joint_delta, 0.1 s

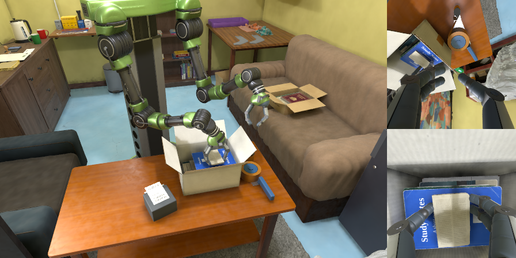R joints -22 10 100 17 -73 133, 561 -26 136, 19 -14 -97, -45 -89 4, 62, tips 0 -40 145, 12 40 146, -12 39 146. L joints 5 16 115 10 -83 -148, 612 180 290, 19 -46 -87, 93 38 0, 24, tips 0 21 145, 12 -20 147, -12 -19 147. Torso joints 460. Base. Camera 1167 -691 956, -62 53 -58, 66 75 -2

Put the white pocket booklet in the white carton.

R500499497501504498485t500509499i500493499m500494499 L500500500500500500501t500500500i500500500m500500500 B500500500
